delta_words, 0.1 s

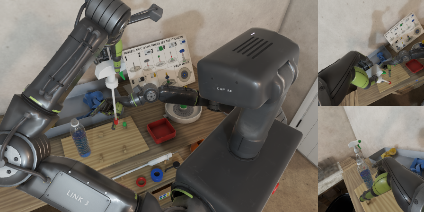R -219 686 645, -52 55 -66, -84 -17 51, 65, tips 15 -8 124, 15 100 126, 7 44 74, -10 40 66, -22 39 60. L -119 347 535, 0 99 11, 42 10 -90, 22, tips 18 -27 124, 21 -65 126, 3 -63 125, -12 -62 121, -27 -60 109. Base. Camera 1694, 1 68 73, 100 -1 0

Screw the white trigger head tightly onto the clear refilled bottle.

R left 17 down 37 away 7 tipnear 11 cw 8 tipleft 4 open 1t500500500i500502500m500500500r500500500l500500500 L left 2 up 4 away 11 tipnear 3 ccw 6 tipright 3 close 15t501469488i499520493m501508497r500504499l500501500 B500500500
